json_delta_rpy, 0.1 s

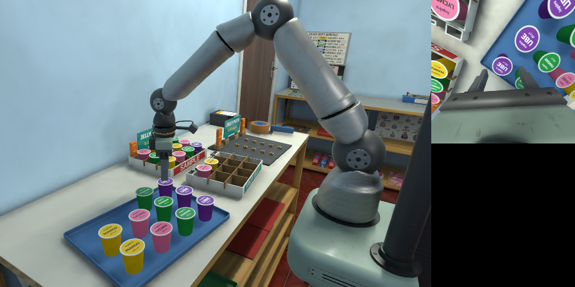R 557 96 864, 0 0 -100, -59 81 0, 69. Base. Camera 49 720 1262, 44 -83 -35, -87 -48 4

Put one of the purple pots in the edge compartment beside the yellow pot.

{"arm": {"position": {"x": 0.0, "y": -0.5, "z": -8.3}}}
